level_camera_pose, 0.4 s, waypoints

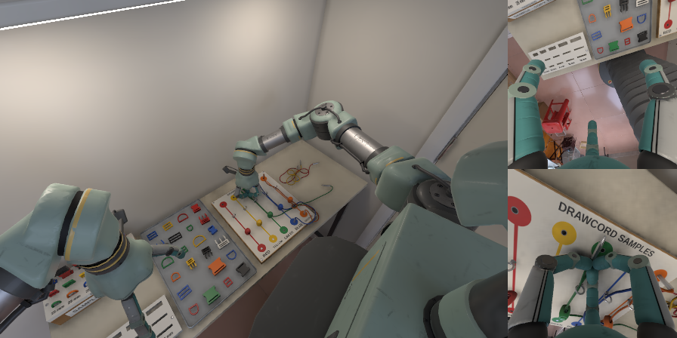R -29 762 572, 0 100 0, 81 0 59, 3, tips 0 -9 132, 8 5 132, -8 5 132. L -207 467 135, 0 100 0, 62 0 78, 142, tips 0 82 147, 71 -41 147, -71 -41 147. Base. Camera 1537, 0 73 69, 100 1 0
R493691393500600500581500559003t500500500i500500500m500500500 L448617284500600500562500578142t500500500i500500500m500500500 B500500500

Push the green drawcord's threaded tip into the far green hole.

R493691393500600500581500559000t500506500i495497500m506497501
